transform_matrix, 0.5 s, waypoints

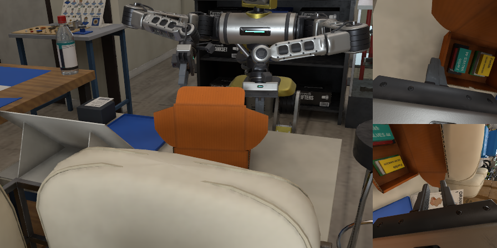R 506 -158 256, 77 13 -62, 61 10 78, 24. L 477 86 143, 34 5 -94, 16 -99 0, 0. Base. Camera 1684 283 640, -87 -32 -38, -33 94 -4
right matrix: -0.160 0.612 0.774 0.506 0.987 0.099 0.126 -0.158 0.000 0.784 -0.620 0.256; gripper: 0.024
left matrix: 0.926 0.158 0.343 0.477 0.148 -0.987 0.055 0.086 0.348 0.000 -0.938 0.143; gripper: 0.000
base: 0.000 0.000 0.000

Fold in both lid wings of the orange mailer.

right matrix: -0.160 0.787 0.596 0.581 0.987 0.126 0.098 -0.248 0.002 0.604 -0.797 0.201; gripper: 0.000
left matrix: 0.823 0.156 0.546 0.535 0.130 -0.988 0.086 0.146 0.553 0.000 -0.833 0.186
